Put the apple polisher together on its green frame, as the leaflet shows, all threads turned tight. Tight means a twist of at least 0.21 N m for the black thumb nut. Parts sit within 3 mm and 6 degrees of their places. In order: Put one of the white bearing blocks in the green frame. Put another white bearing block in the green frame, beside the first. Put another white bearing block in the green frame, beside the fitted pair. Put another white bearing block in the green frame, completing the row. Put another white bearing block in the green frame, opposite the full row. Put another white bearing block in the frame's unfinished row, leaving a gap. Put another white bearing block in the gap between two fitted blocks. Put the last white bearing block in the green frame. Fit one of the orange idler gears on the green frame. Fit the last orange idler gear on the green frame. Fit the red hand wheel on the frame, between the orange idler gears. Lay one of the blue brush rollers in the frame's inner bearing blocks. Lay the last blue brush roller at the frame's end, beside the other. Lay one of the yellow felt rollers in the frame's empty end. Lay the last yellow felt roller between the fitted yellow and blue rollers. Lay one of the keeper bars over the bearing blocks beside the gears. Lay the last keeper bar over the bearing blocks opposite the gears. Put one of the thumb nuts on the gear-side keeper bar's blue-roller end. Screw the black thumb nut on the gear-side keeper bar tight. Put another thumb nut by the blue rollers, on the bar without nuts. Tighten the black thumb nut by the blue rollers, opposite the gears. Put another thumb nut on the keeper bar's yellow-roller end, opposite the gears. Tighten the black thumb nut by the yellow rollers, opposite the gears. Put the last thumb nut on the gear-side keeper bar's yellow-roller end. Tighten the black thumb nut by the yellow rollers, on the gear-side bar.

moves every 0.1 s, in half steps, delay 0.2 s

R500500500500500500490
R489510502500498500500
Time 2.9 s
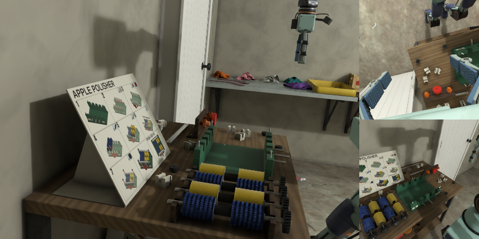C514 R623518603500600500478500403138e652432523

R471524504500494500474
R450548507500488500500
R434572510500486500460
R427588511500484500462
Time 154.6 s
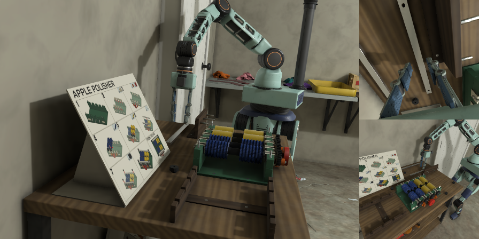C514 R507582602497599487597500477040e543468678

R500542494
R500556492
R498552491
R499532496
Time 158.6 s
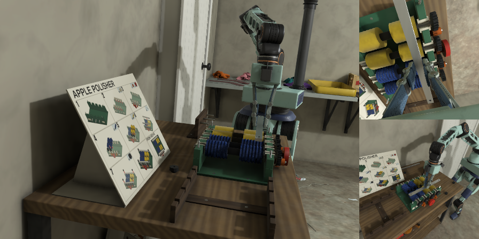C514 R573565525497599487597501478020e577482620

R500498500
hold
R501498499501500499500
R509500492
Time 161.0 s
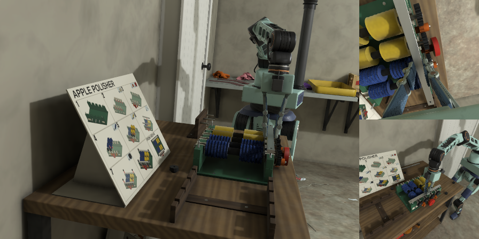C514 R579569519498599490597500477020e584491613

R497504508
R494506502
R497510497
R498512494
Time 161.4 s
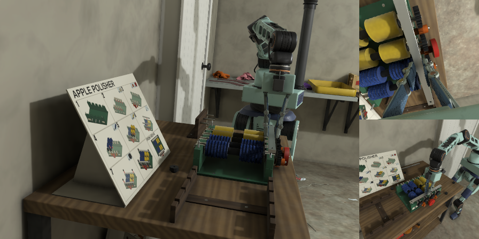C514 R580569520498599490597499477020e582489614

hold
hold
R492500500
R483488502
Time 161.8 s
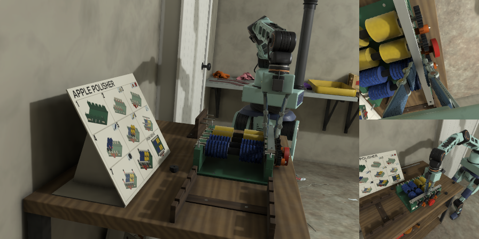C514 R579569520498599490597499477020e583490613

R471482504
R470482505
R480492504
hold
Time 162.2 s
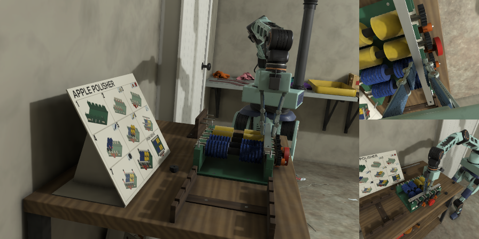C514 R575567520498600490597499477020e581489614

hold
hold
R513500502
R525502504501498499500
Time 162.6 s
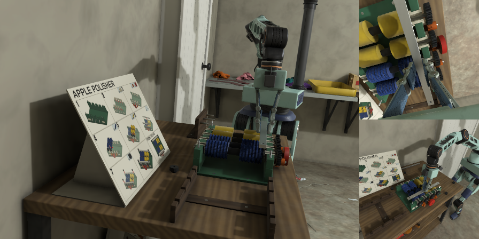C514 R573566521498600490597500477020e581489615

R532502506
R530502503
R517502504
R507506502501500499500
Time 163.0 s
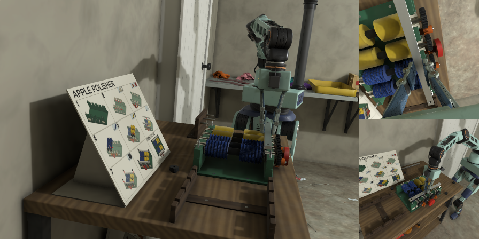C514 R579567521499600491597499478020e582487615

R500512500
R499516499
R500510500
hold
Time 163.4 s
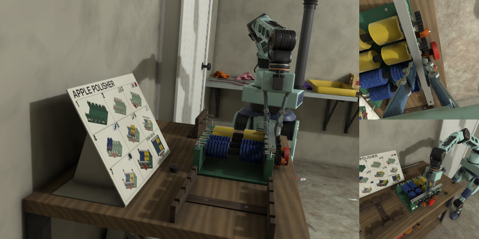C514 R580569521499600491597499478020e582488615

R500500500
hold
R500502500
R500514500
R499526501
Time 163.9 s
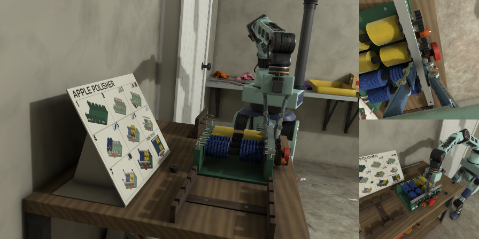C514 R580570521499600491597499478020e582488614

R500520500
R500506500
hold
hold
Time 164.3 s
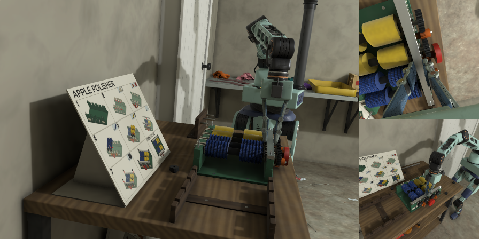C514 R580574522499600491597499478020e582490614

R500500500500500500510
R500500500500500500507
hold
hold
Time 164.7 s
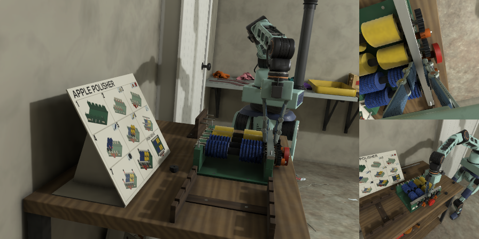C514 R580574521499600491597499478024e582490614

R499488501
R498464504e495486510
R486444515
R463440533
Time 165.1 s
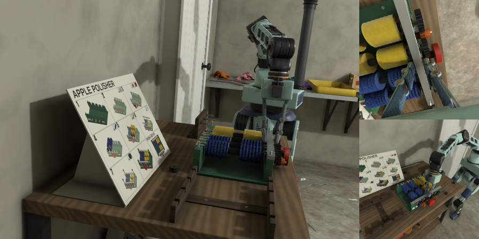C514 R580572522499600491597499478027e581488615

R435454550499500501500
R409480563
R395500569500500503500e437468561
R394510570
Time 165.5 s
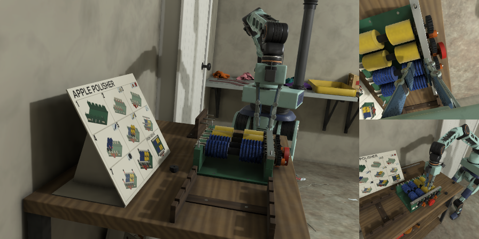C514 R570561530498599490597500478027e573478625

R394512570
R394512570501500501500
R391514570500500503500
R392516572e453496555
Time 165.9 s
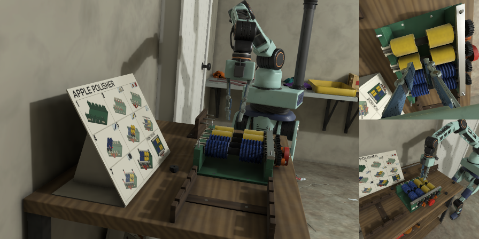C514 R547563545497599490598501478027e561473638

R394516570500500503505e454502554
R394516570e459506550
R395514569e463512546
R395514569500502503500e465514545
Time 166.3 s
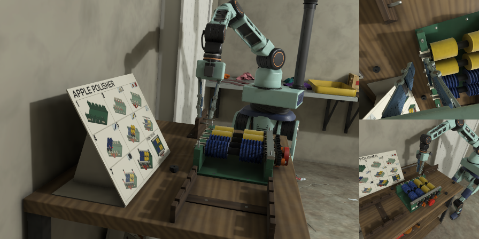C514 R523567561495599489598502478031e551473650

R394516570
R395514569500500503500
R393516569498500504500
R393520569
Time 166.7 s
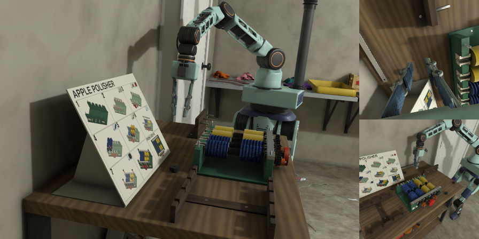C514 R500570576494599489597503477032e543477659

R396524566500500503500
R399530563500500503500e466552522
R418536549e472554514
R443540532e484544503
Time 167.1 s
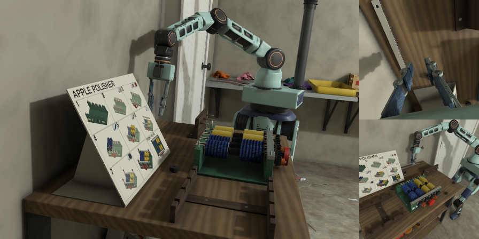C514 R477575591493599488597505478032e536486665

R469534514e492530497
R489514502500500503500e497510500
R497502500
hold
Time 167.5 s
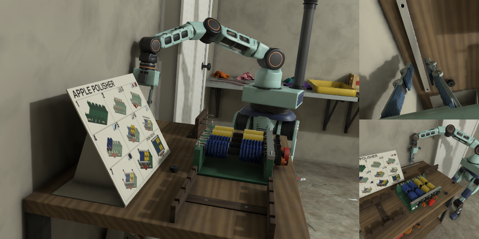C514 R466582597492599488597505477032e533494665

hold
R500526497
R499550496500502500500
R496558493
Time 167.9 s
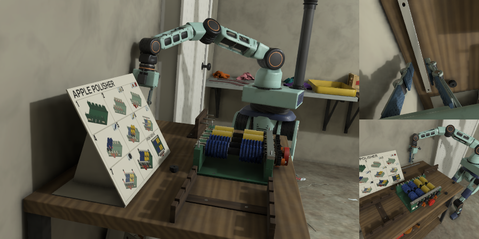C514 R466582597491599488597506477032e533494665

R496546493
R499528496
hold
hold
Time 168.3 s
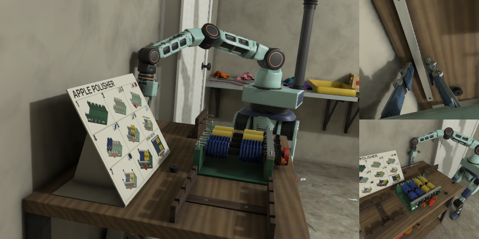C514 R466593596492599488597505477032e532500663

R500498500500500500480
hold
R500500500
hold
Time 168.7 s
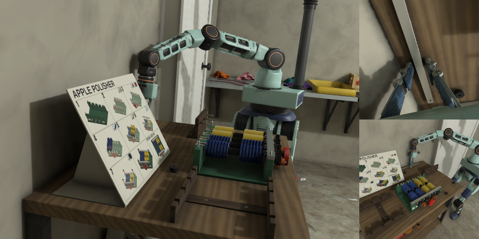C514 R465594596491599488597506477030e532500663

hold
hold
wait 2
R503476500
R511452498
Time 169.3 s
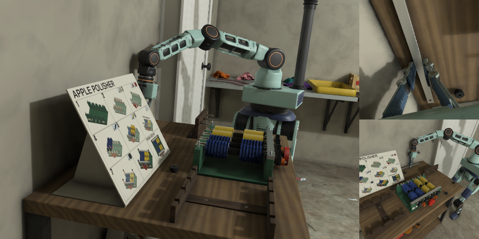C514 R465594596491599488597506477020e532500663

R539442492
R569448487e517426525
R597452480e527416524
R616452477e537412515
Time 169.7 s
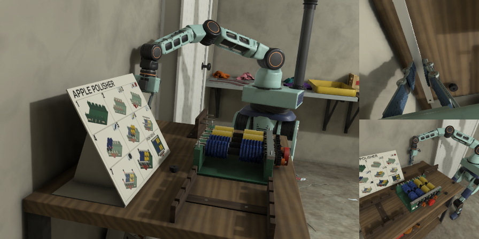C514 R471585595491599488597506477020e535488666

R626454473e544416507
R625456469e546428497
R622456456e546442486
R612456443e544458471
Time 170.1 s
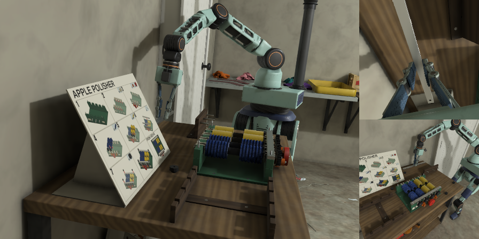C514 R496575590490599488597507477020e544470668

R595456418e537482451
R574462399e527506434
R547470381500498497500
R523480372
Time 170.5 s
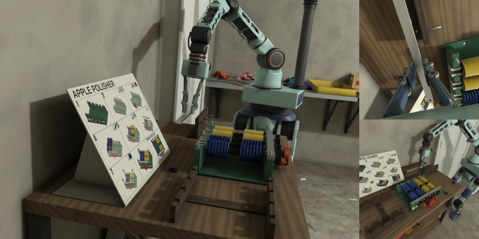C514 R519565575491599488597506477020e552465658

R509496372
R504508376
R499520402
R497524430
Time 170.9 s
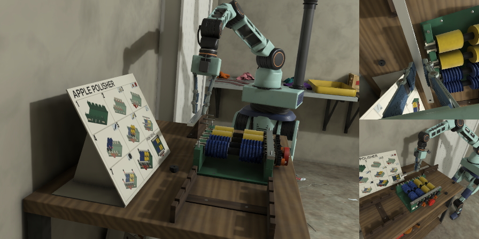C514 R524563548493599489597504477020e557482634

R494516463
R497504487
hold
hold
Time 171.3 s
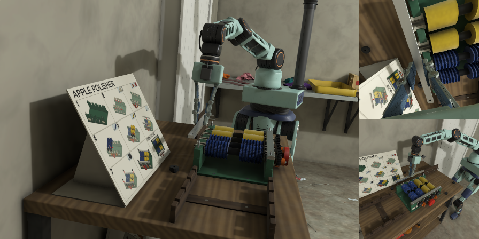C514 R523567535492599489597505477020e562493625

hold
hold
R511502498
R523504496
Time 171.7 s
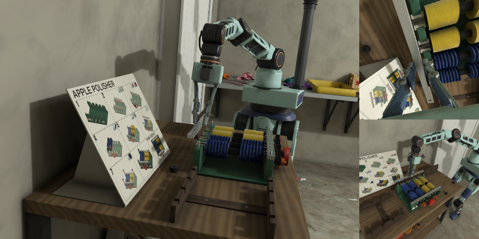C514 R523567535492599488597505477020e562493625

R529504493
R524504494
R514504495
R504504499
